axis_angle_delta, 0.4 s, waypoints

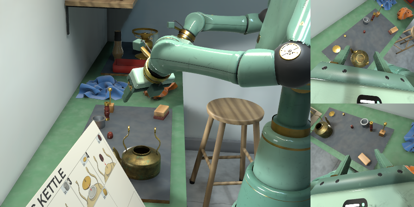R 459 -180 211, 44 50 -74, 75 -66 0, 72. L 457 256 263, 45 -50 -74, -74 -67 0, 72. Base. Camera 213 1258 681, 18 -90 -39, -98 -21 4

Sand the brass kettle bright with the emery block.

right position: 0.1 0.0 -0.1; rotation: 0.83 -0.55 0.11 0.2
left position: 0.1 0.0 0.0; rotation: 0.66 0.75 0.01 0.1
base: 4.9 -7.4 7.0
